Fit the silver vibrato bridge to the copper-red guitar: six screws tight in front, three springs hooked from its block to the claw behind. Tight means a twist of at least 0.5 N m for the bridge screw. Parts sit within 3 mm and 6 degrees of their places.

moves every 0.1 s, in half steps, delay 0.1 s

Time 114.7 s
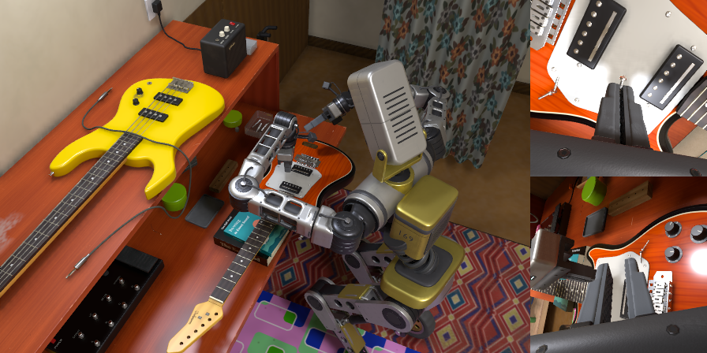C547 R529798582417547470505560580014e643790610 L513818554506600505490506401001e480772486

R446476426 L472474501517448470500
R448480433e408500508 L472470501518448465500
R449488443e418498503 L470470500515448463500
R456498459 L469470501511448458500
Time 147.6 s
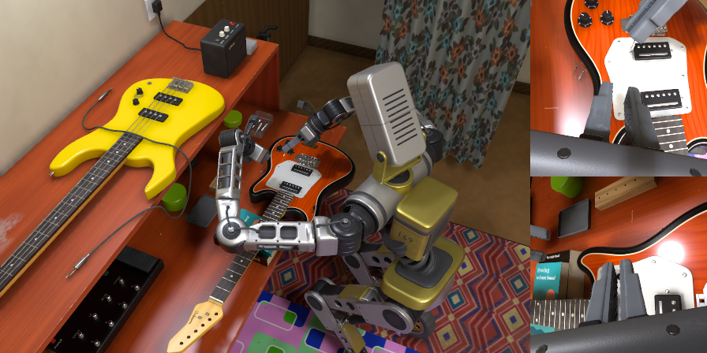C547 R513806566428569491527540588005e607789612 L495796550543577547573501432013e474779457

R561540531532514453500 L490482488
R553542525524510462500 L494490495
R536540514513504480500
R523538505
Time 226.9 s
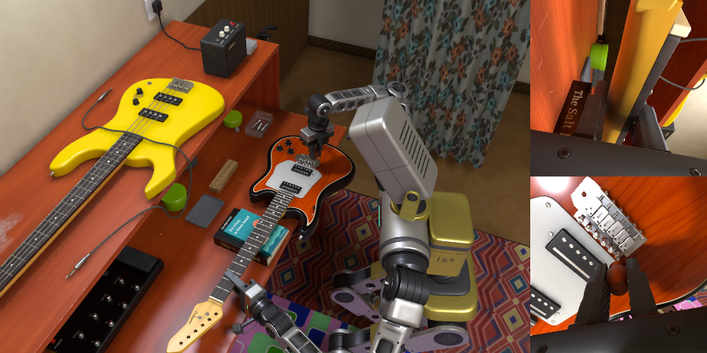C547 R538817568497600495576506565017e605776598 L467821452432501573503400505022e555824361

R500502500503382506500
R500504500503382506500
R499506499503398506500
R499506499501480501500
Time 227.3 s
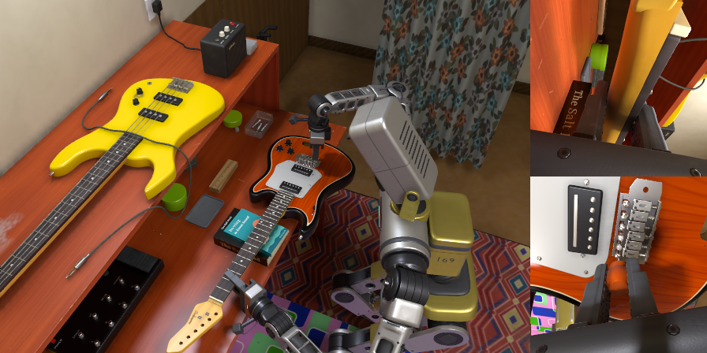C547 R538817568497600495498505600017e605776598 L467821452432501573503400505022e555824361

R500504500498570496500
R500506500498612493500
R500506500498622493500
R500506500497624492500
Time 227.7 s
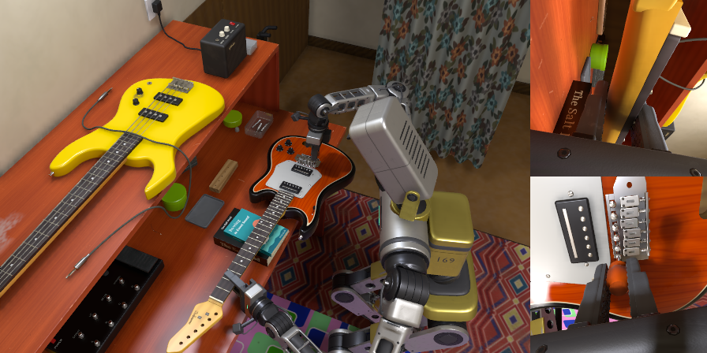C547 R538818568497600495533506594017e605776598 L467821452432501573503400505022e555824361

R500506500497624492500
R500506500497624492500
R500506500497624492500
R500506500497626492500
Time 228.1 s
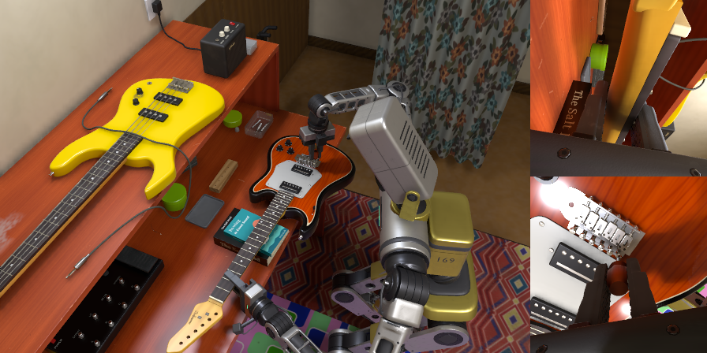C547 R538818568496600495597505523017e605776598 L467821452432501573503400505022e555824361

R500506500497626492500
R500506500497624492500
R500506500497624492500
R500506500495624490500
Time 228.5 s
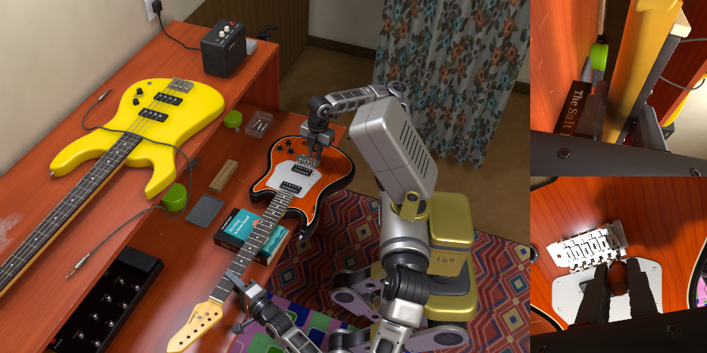C547 R538818568496600495579500438017e605776598 L467821452432501573503400505022e555824361

R501506501495624490500
R501506501495624490500
R500506500495624490500
R500506500495624490500
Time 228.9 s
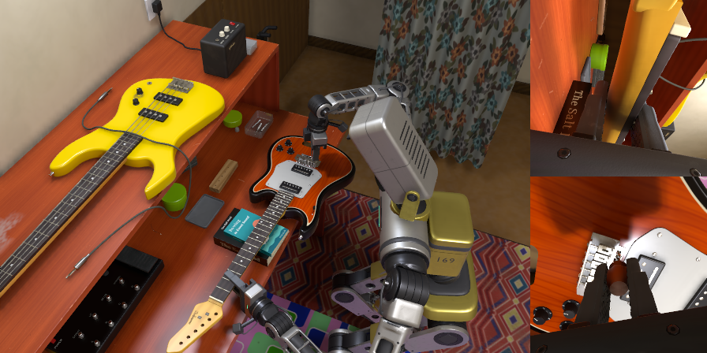C547 R538818568496600495501495400017e605776598 L467821452432502573503400505022e555824361

R500504500495624490500
R501504499497624492500
R501506499495626493500
R501504499494626492500
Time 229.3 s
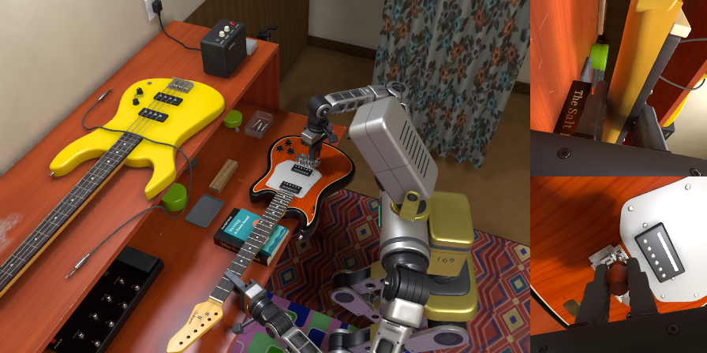C547 R538818568496600496422495437017e605776598 L467821452432501573503400505022e555824361

R500504500494624492500
R500504500495624493500
R500504500495624493500
R500504500495624493500
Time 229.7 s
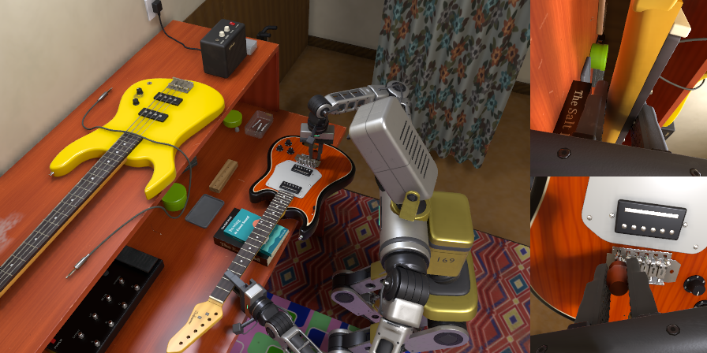C547 R538818568497600496402498522017e605776598 L467821452432501573503400505022e555824361

R500504500495616493500
R500504500497574494500
R500504500500530497500
hold
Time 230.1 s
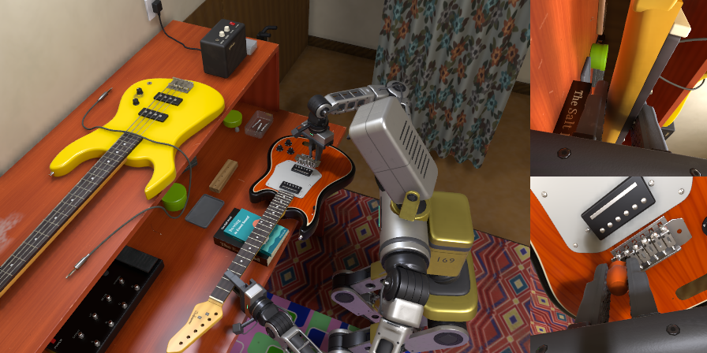C547 R538818568497600495435502576017e605776598 L467821452432501573503400505022e555824361

hold
R500500500501454501500
R500496500502406504500
R499496501503384506500
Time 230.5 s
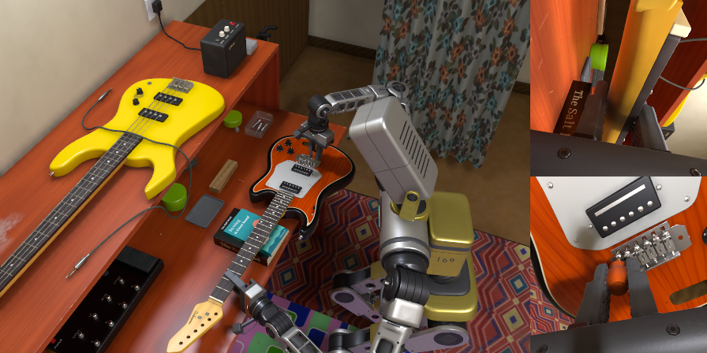C547 R538818568497600495419501559017e605776598 L467821452432501573503400505022e555824361

R499498501503382506500
R499500499503382506500
R499500499503382506500
R499500499503380506500
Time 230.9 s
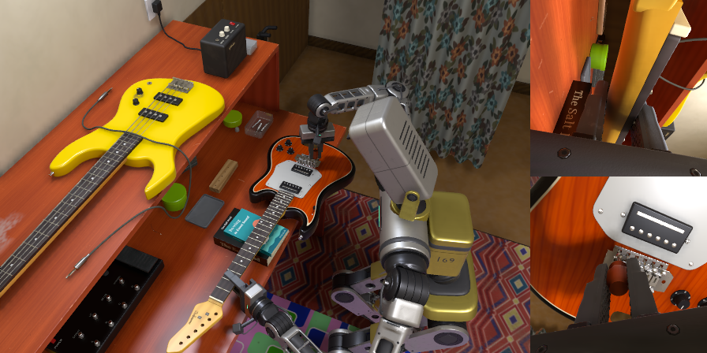C547 R538818568498600495403496475017e605776598 L467821452432501573503400505022e555824361

R499500501502380507500
R500500500502382507500
R499500499503382506500
R499500499503382506500
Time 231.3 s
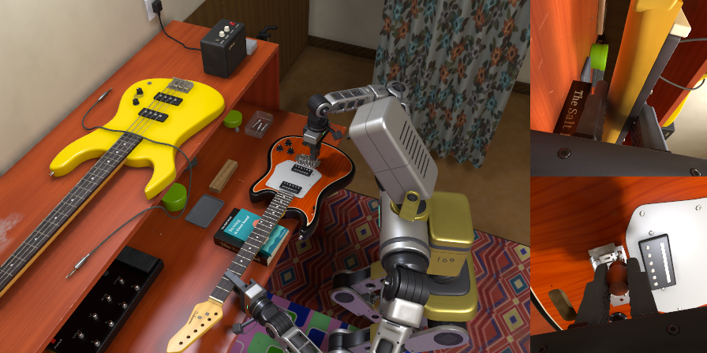C547 R538817568497600495460494409017e605776598 L467821452432501573503400505022e555824361

R500500500503382506500
R500500500503382506500
R499500499503380506500
R499500499502380507500
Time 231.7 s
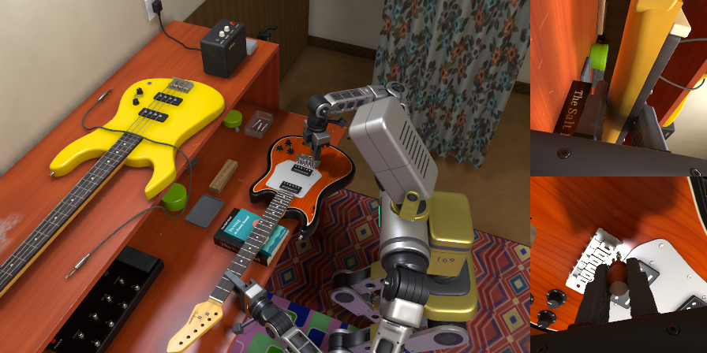C547 R538818568498600495536496407017e604776598 L467821452432501573503400505022e555824361

R501500499502382507500
R501500499503382506500
R500500500503382506500
R500500500503380506500
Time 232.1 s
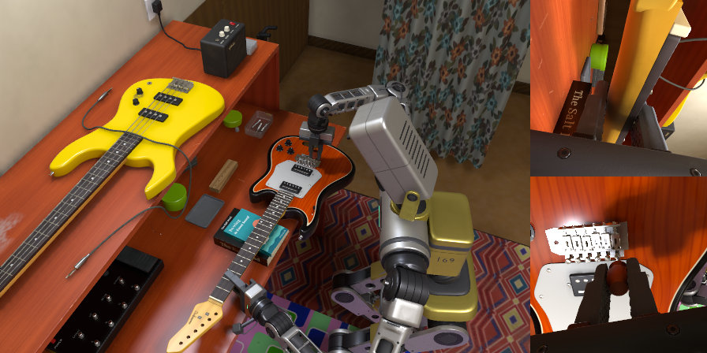C547 R538818568497600495598502481017e605776598 L467821452432501573503400505022e555824361

R500500500503380506500
R500500500503382506500
R500500500503382506500
R500500500503382506500
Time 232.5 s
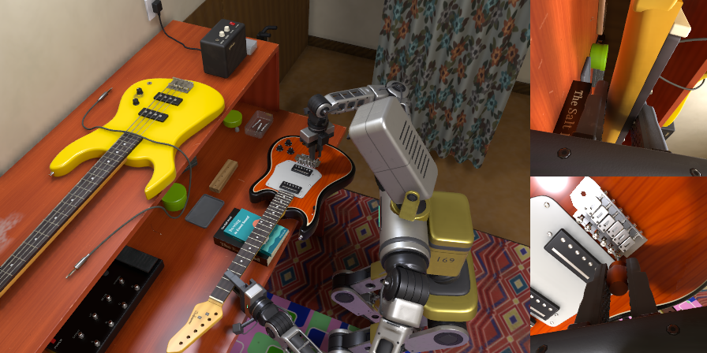C547 R538818568497600495576505565017e605776598 L467821452432501573503400505022e555824361

R500500500503382506500
R499504501503380506500
R499506501502396504500
R500506500500480500500
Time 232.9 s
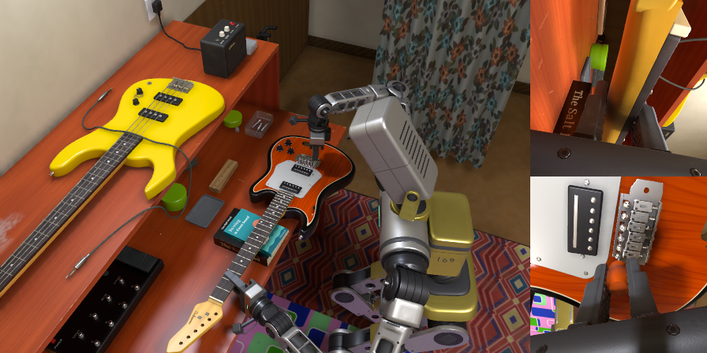C547 R538818568497600495508505600017e605775598 L467821452432501573503400505022e555824361

R500506497498570496500
R500506497497612494500
R499506499497622494500
R499506499498624493500
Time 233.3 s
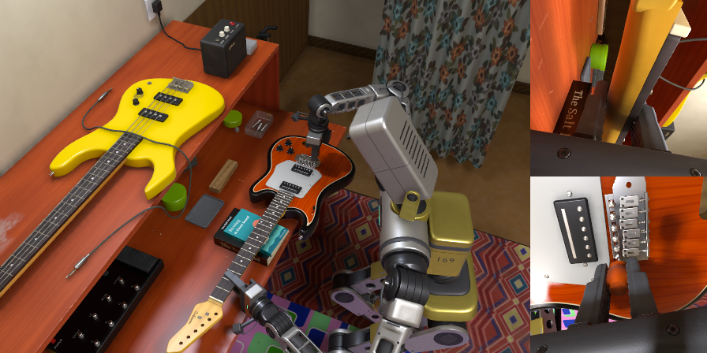C547 R538818568497600495543506590017e605775598 L467821452432501573503400505022e555824361

R499506499498626493500
R499506499498626493500
R497506500498624493500
R499506501498624493500
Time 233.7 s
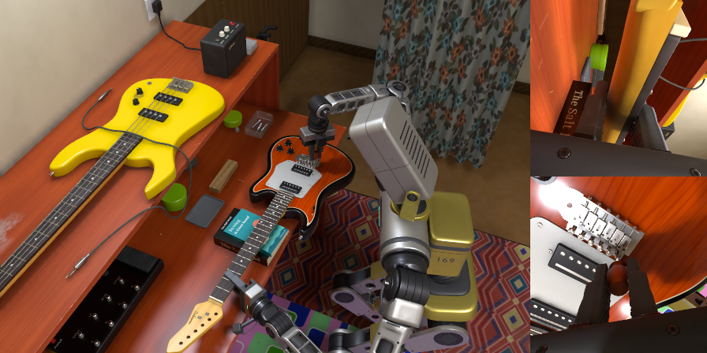C547 R538818568497600495597504522017e605775598 L467821452432501573503400505022e555824361

R499506501498624493500
R499506501498624490500
R499506501498626490500
R499506501498626490500
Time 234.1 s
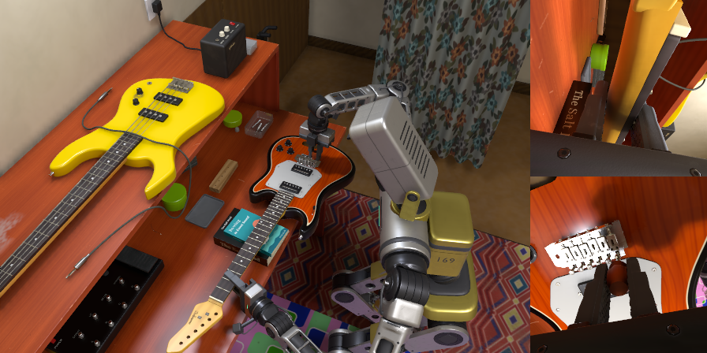C547 R538818568497600494579499438017e605775598 L467821452432502573503400505022e555824361

R500506503497624492500
R500506503497624492500
R501506501498624490500
R501506501497624492500
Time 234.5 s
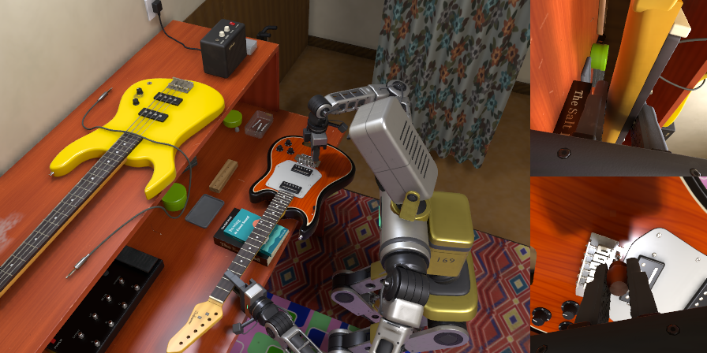C547 R537818568496600495501495400017e606775598 L467821452432502573503400505022e555824361

R501506501495624490500
R501506501495626490500
R501506501495626490500
R501506501495624490500
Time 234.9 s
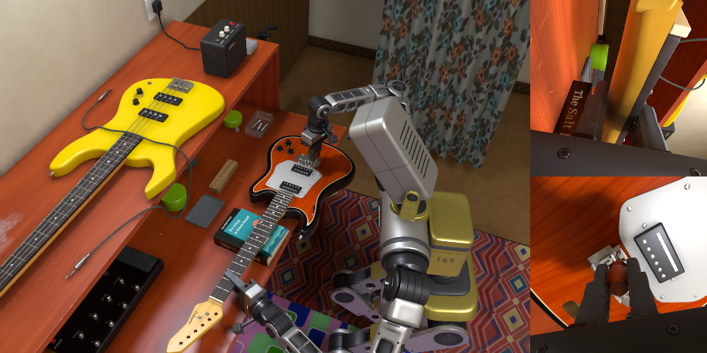C547 R537818568496600496422494437017e605775598 L467821452432501573503400505022e555824361

R503506500494624492500
R503506500494624492500
R503506500494624492500
R503506500494624492500e499504501
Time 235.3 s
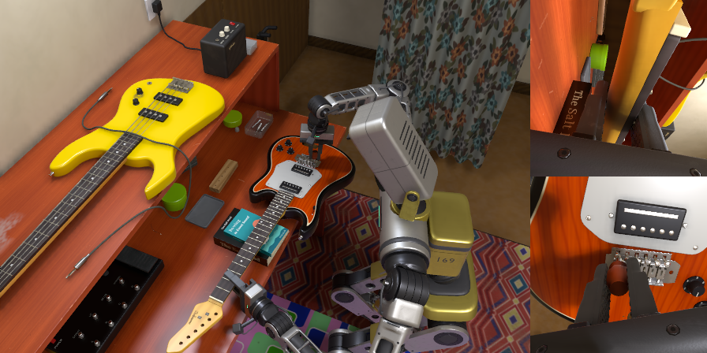C547 R538818568497600496402497521017e606775598 L467821452432501573503400505022e555824361

R501506499495616493500
R501506499497576494500
hold
hold
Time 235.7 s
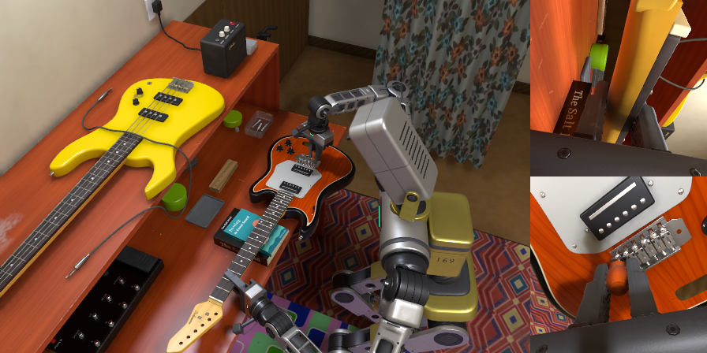C547 R538818568497600496435501576017e605776598 L467821452432501573503400505022e555824361

hold
R501500499500456500500
R500496500502406504500
R499494501503384506500
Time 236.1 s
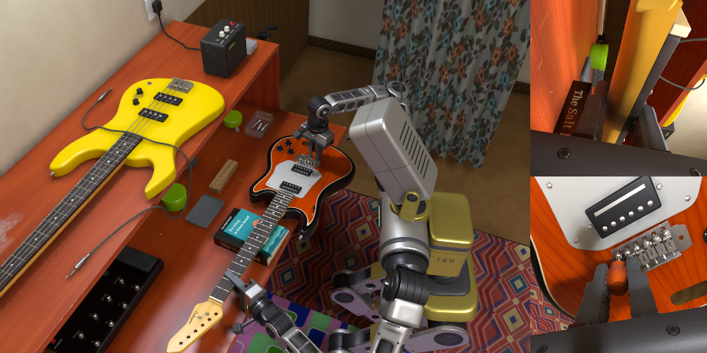C547 R538818568498600495419501559017e605776598 L467821452432501573503400505022e555824361

R500496500503382506500
R499500499503380506500
R499500499503380506500
R499500499503382506500
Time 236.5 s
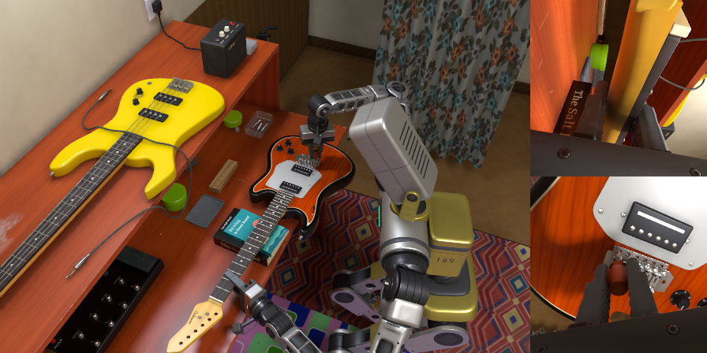C547 R538818568498600495403496474017e605776598 L467821452432501573503400505022e555824361

R500500500502382507500
R500502500502380507500
R499502499503380506500
R499500499503382506500
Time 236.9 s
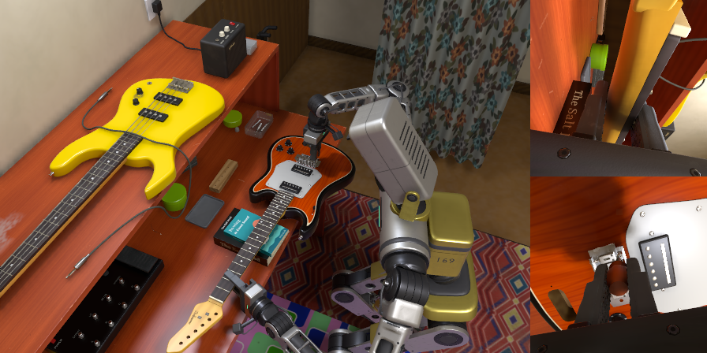C547 R538818568497600495450494414017e605775598 L467821452432501573503400505022e555824361

R499498499503382506500
R500500500503382506500
R500500500503382506500
R500500500503382506500
